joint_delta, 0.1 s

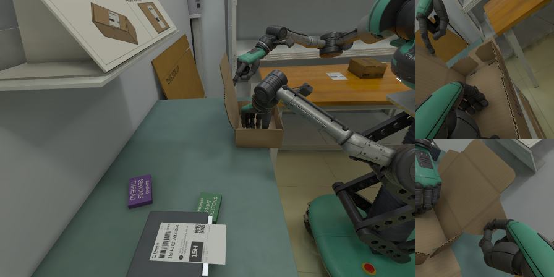R joints 38 59 -24 115 65 -56 3, 554 -213 906, 22 13 -97, 82 52 25, 0, tips 33 78 95, 29 109 121, 5 40 64, -10 37 59, -21 37 55. L joints 47 16 -32 92 59 -86 -39, 518 15 817, 0 -1 -100, -18 98 -1, 51, tips 16 -14 124, 21 -81 125, 4 -81 125, -13 -81 122, -27 -83 109. Torso joints 196. Base. Camera 604 647 1201, 11 -84 -54, -99 -9 -7

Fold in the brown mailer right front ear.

R445547530558500522535500t500500500i499502499m500500500r500500500l500500500 L496500497493498502496498t501498501i500500500m501500501r500500500l500500500 B500500500
